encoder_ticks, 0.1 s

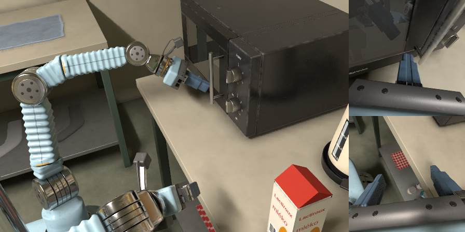R joints -6 -27 3 109 16 65 102, 353 -182 76, 50 57 -65, 86 -33 38, 94. L joints -65 2 -53 90 9 36 149, 583 155 92, 75 -43 -50, -49 -87 0, 0. Torso joints 241. Camera 238 -645 670, 23 75 -62, 93 -35 -9
1980,1736,2080,3286,2228,2790,3212,94,1310,2074,1440,3078,2151,2463,3740,0,241

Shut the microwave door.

1980,1735,2080,3287,2227,2790,3212,94,1281,1946,1518,3139,1912,2487,3923,40,241
